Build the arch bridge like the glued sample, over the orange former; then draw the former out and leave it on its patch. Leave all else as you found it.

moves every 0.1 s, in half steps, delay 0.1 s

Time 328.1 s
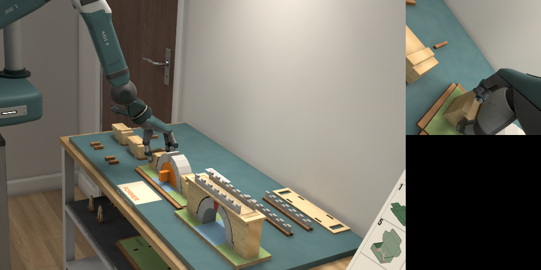C520 R482659647509599485586500551035t515520624i521570625m504570625e419527625

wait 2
Rt500507499i500496499m500497499
R500500500t500499500i500499500m500499500
Rt500498500i500502500m500502500
Rt500496500i500504500m500504500
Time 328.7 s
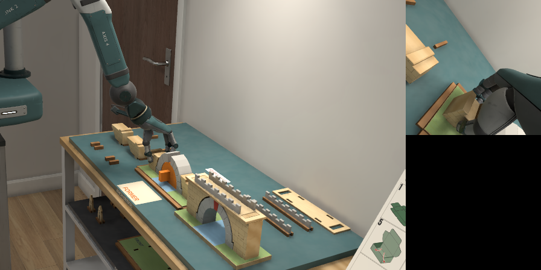C520 R482660647509599485586500551036t515519624i521570625m504571625e419528624

Rt500491500i500512500m500512500
Rt500489500i500513500m500513500
Rt500493500i500510500m500509500
Rm500504500
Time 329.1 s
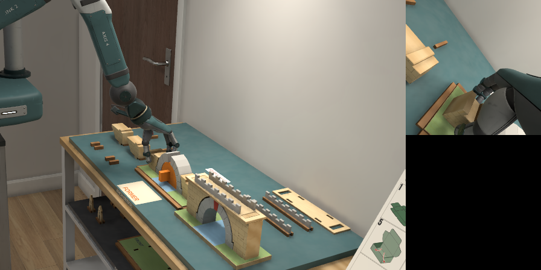C520 R482660647509599485586500551054t515511625i521580625m504580625e419528624

Ri500501500
Rt500501500
R498492500
R498476500
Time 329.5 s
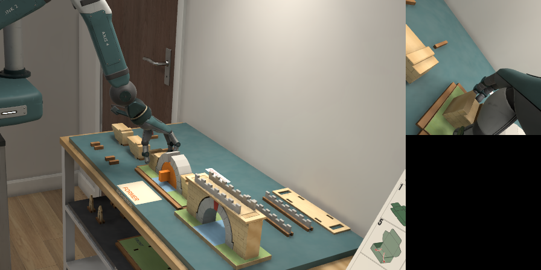C520 R482659647509599485586500551061t515509624i521584625m504584625e419528624

R492462512502500502500
R481454532505500503500
R469458552509500504500
R458474573511502506500
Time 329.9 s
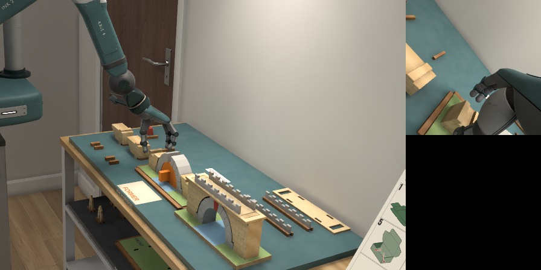C520 R480651651507599488586500551060t515509624i521584625m504584625e414522625

R454488581514502508500
R452496584514502508500
R457504575512500508500
R467514557507500507500
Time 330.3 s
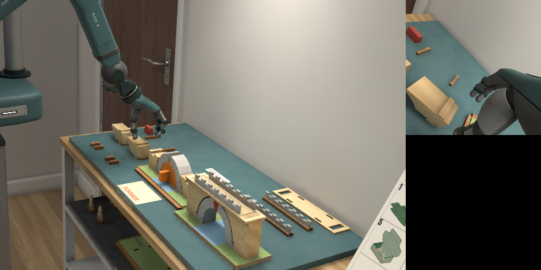C520 R470649668502600498587500550060t515509624i521584625m504584625e408519631

R480516534505500503500
R491508516
hold
hold
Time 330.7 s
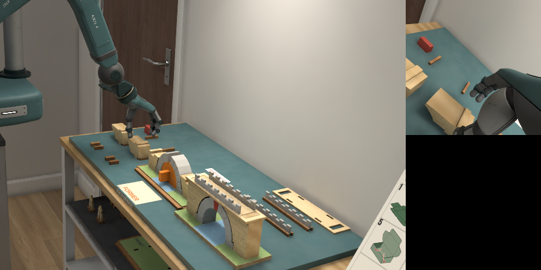C520 R466651675499600500586500550060t515509624i521584625m504584625e408521635

hold
hold
R498524500500500500500
R498546500
R500546502
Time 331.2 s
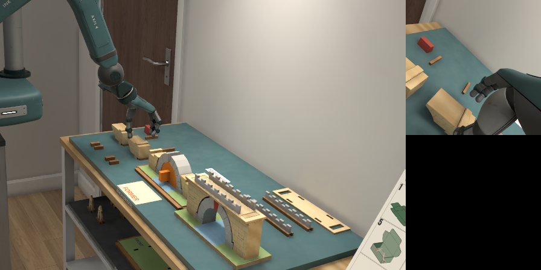C520 R466653675500600501586500550060t515509624i521584625m504584625e409522636

R500534500
R498524498
R500516500
R500510500
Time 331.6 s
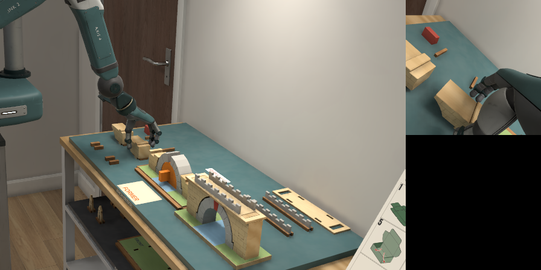C520 R466661675499600500586500550060t515509624i521584625m504584625e413528639

hold
hold
R500498500t500505500i500495500m500495500
hold
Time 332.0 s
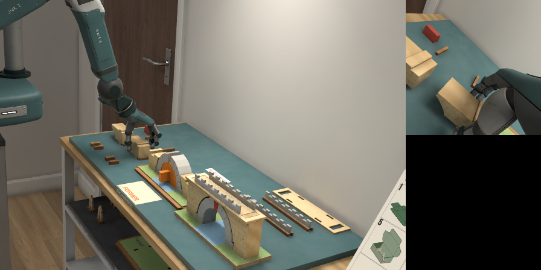C520 R466663675499600501586500550060t515509624i521584625m504584625e413529639

Ri500495500
Rt500504500i500495500m500495500
Rt500504500i500495500
Rt500504500i500495500m500496500
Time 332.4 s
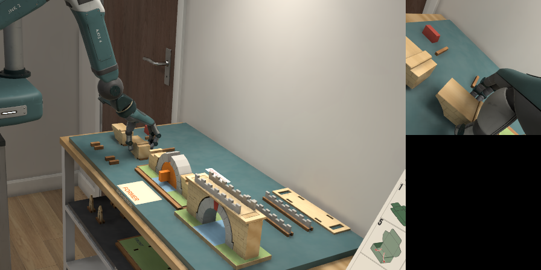C520 R466662675499600501586500550050t515514624i521579625m504579625e413529639

Rt500504500i500495500m500496500
Rt500504500i500495500m500496500
Rt500504500i500495500m500496500
Rt500505500i500495500m500496500
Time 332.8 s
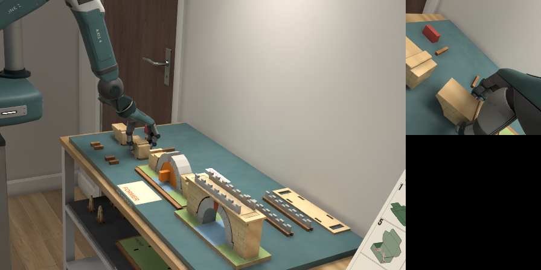C520 R466662675499600501586500550040t515518625i521573625m504574625e413529639

Rt500499500i500501500m500496500
Rt500503499i500499499m501500500
Rt501508499i500495499m500499500
Rt501514497i500492498m500498499
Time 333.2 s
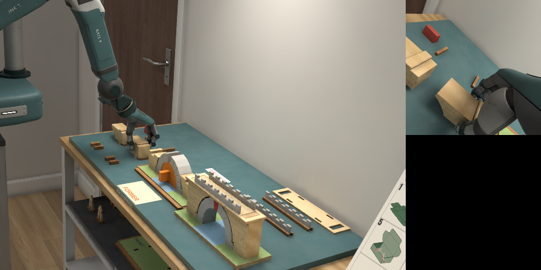C520 R466662675499600501586500550038t515519624i521571625m504571625e413529639

Rt501515498i500491499m500496499
Rt501514497i500491498
R500498500
R500484500
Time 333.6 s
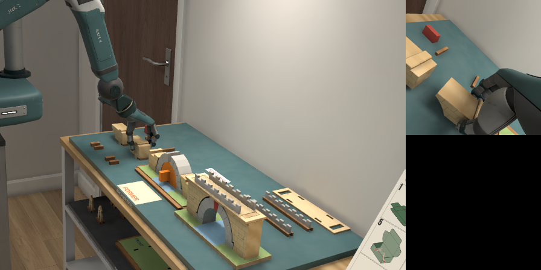C520 R466662675499600501586500550035t515521624i521571625m504572625e413529639

R500466500m500495499
R500444498
R499426496
R499414496
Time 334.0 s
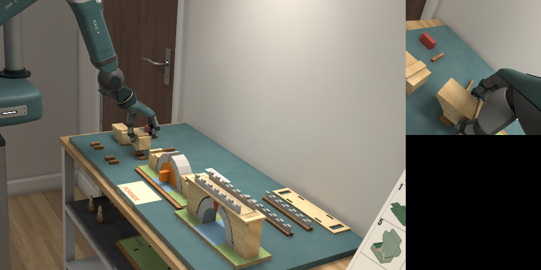C520 R466653675500600501586500550035t515521624i522570625m504571625e410524637

R500406498
R500406498
R499414496500502500500
R500448498
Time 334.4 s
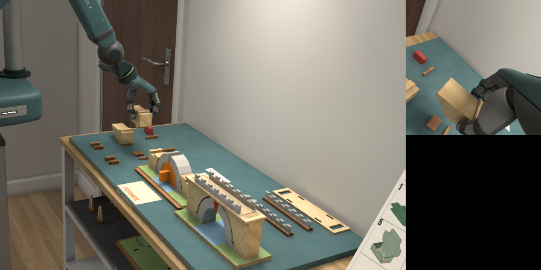C520 R466634674500600501587500550035t515521624i521570625m504571625e399511630

hold
hold
hold
R500498498500500500500
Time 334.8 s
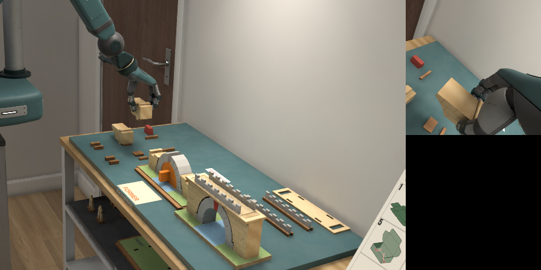C520 R466630674500600501587500550035t515521624i521570625m504571625e395508628

hold
R500500500 B502500500
B510500500
B521500500
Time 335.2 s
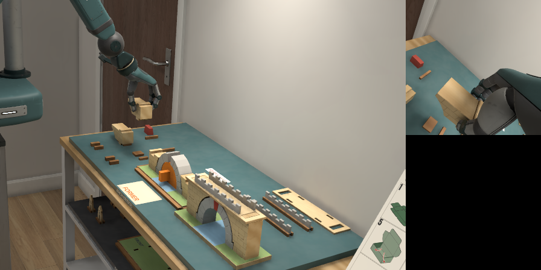C520 R466629674500600501587500550035t515521624i521570625m504571625e396508628

B532500500
B542500500
B551500499
B557500499
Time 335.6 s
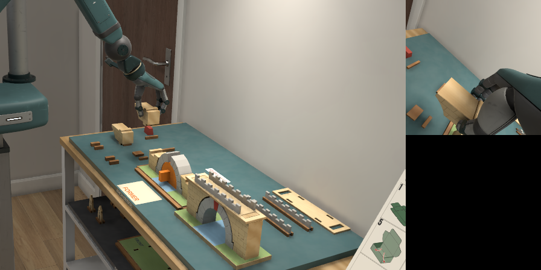C520 R474629660500600501587500550035t515521624i521570625m504571625e402508617

B561500500
B565500500
B566500500
B565500499
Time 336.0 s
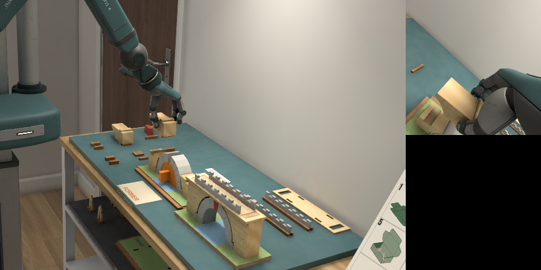C520 R488629636500600501587500550035t515521624i521570625m504571625e416508594

B562500499
B558500500
B551500500
B543500500
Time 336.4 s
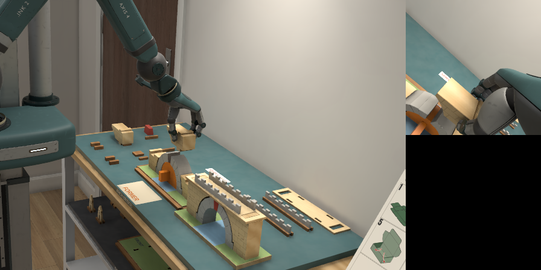C520 R502629613500600501587500549035t515521624i521570625m504571625e429508570

B534500500
B524500500
B512500500
hold
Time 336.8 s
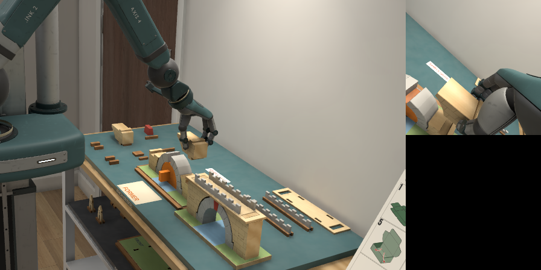C520 R508629602499600501587500549035t515521624i521570625m504571625e437508557

hold
hold
hold
hold
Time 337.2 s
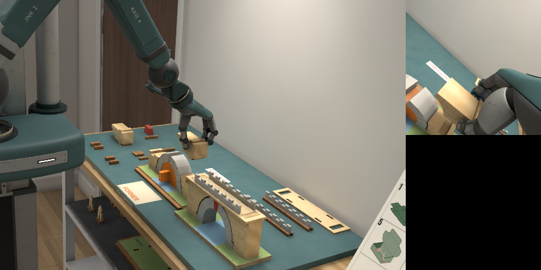C520 R508629602500600501587500549035t515521624i521570625m504571625e438508556

hold
R498522502
R498546502
R499552504
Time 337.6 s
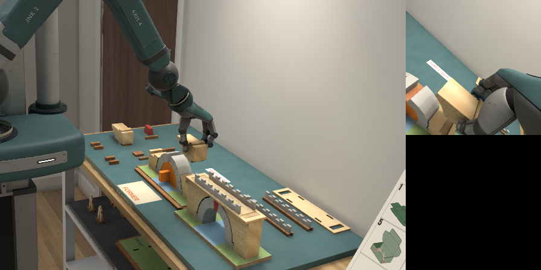C520 R508633602500600501587500549035t515521624i521570625m504571625e439509557

R497542505502502500500
R496532503
R498526500
R500520500500500500500
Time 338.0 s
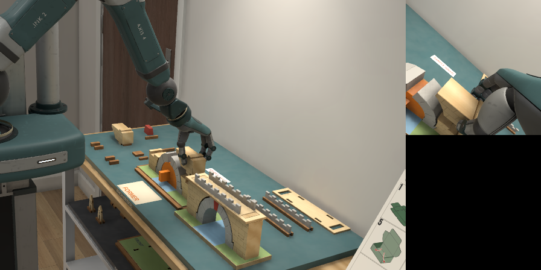C520 R508642603499600502587500549035t515521624i521570625m504571625e444514560

R500512500
R498506500
hold
R500500500
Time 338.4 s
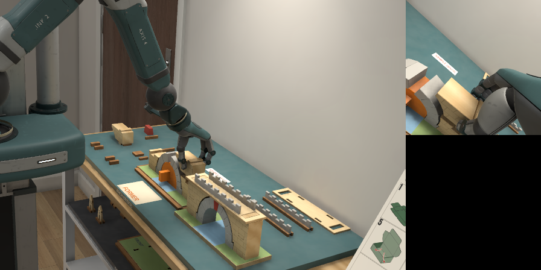C520 R508644603499600502587500549035t515521624i521570625m504571625e446516561

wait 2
R500500500
R500504500
R500508500
R500510500
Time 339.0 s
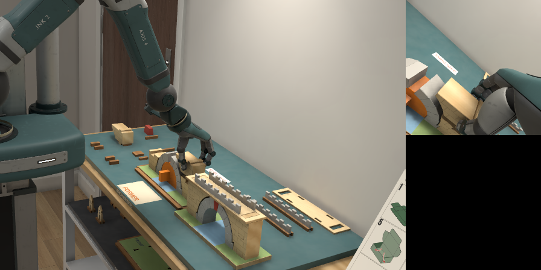C520 R508645603499600502587500549035t515521624i521570625m504571625e446517562

R500510500
R500510498t502513498i499491498m500495498
R498510498
R498506500
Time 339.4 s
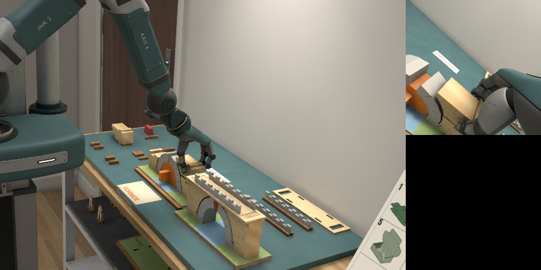C520 R508648603499600502587500549035t516520624i521570625m504571625e448518562

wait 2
Rt500510499i500494499m500497499
Rt500503500i500498500m500499500
Rt500499500i500501500m500501500
Rt500497500i500503500m500503500
Rt500495500i500505500m500505500
Rt500488500i500514500m500513500
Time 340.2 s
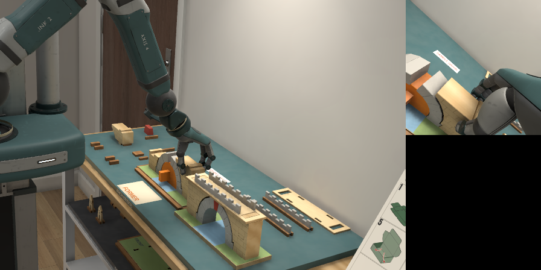C520 R508648603499600502587500549039t516518625i521572625m504572625e448518563

Rt500491500i500512500m500511500
Rt500494500i500508500
Rt500499500
hold
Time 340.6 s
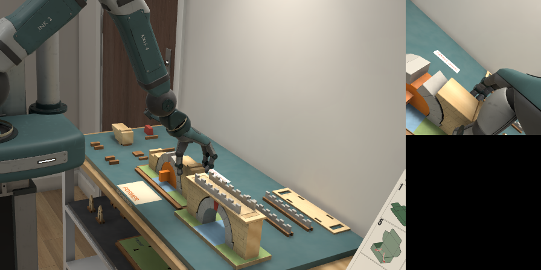C520 R508648603499600502587500549060t516509625i521584625m504584625e448519563

R500498500
R500482500
R500466498500502502500
R501458496504514509500
R505458495507526519500
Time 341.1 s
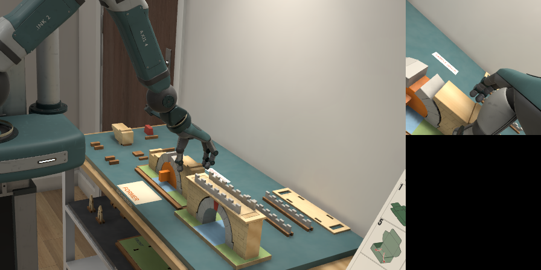C520 R508644603499600502588500548061t516509625i521585625m504584625e446516561

R509462494511538528500
R509468492512546532500
R508468490510550533500
R508470488508550533500
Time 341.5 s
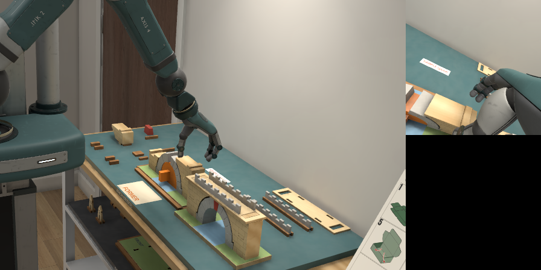C520 R509636602482598512596515524061t516509625i521585625m504584625e443512558

R508472486508552531500
R508472486505552530500
R509472484503552530500
R509472482501554528500
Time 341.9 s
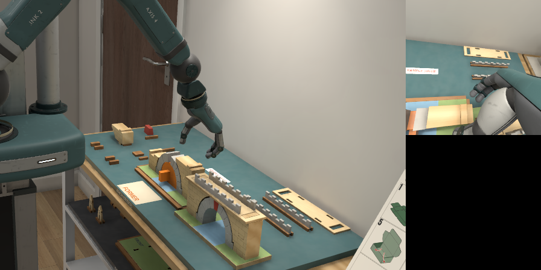C520 R509630600467590528592537488061t516509625i521585625m504584625e443511556

R509476480501554526500
R510480478498554525500
R512484476496554523500
R513486473494556523500
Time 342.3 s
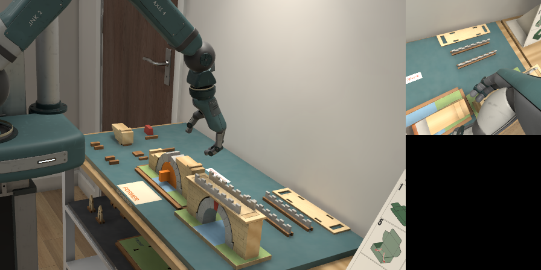C520 R511624597464584541574553458061t516509625i521585625m504584625e444512554

R513490471494556523500
R511494472492556522500
R511494472489554520500
R512496474487554521500
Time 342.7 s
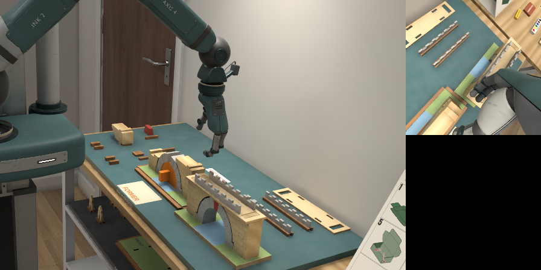C520 R514621591471580553534560428061t516509625i521585625m504584625e447514553

R513498473485556519500
R513500473483556519500
R512500476481554518500
R512500477479552518500
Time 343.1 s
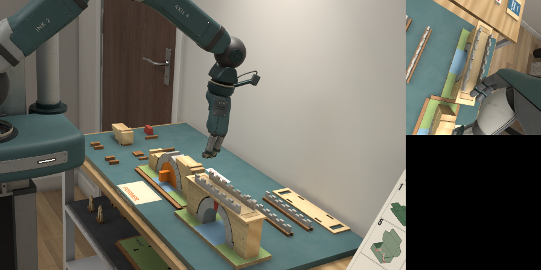C520 R518621585482582554492554416061t516509625i521585625m504584625e453519553

R514500477477552518500
R514502477475552517500
R514504477472552515500
R513506479470550515500
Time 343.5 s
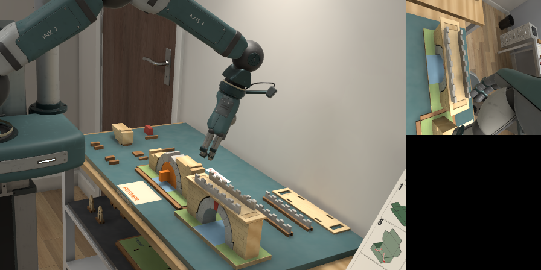C520 R521621579491589545452536420061t516509625i521585625m504585625e460526554

R513512481468548516500
R513518483468546514500
R510520488468540512500
R506518491473532509500
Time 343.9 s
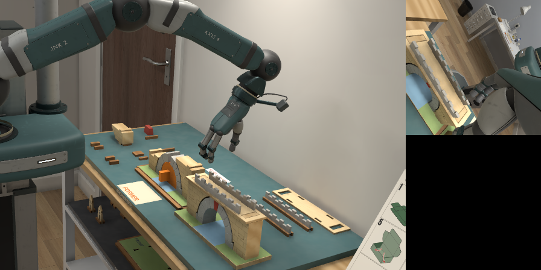C520 R524624574493596525422511438061t516509625i521585625m504585625e468539555

R503510495485518505500
R502502498
hold
R500500500500500500500
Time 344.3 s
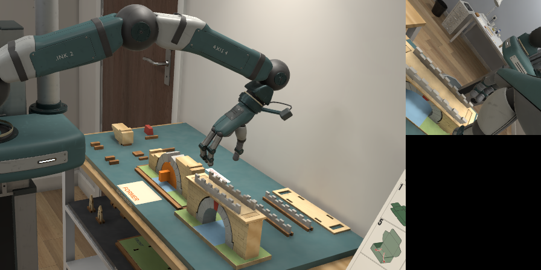C520 R525626572492599514413500450061t516509625i521585625m504585625e471548556

R500500500
hold
B496500500
B490500500
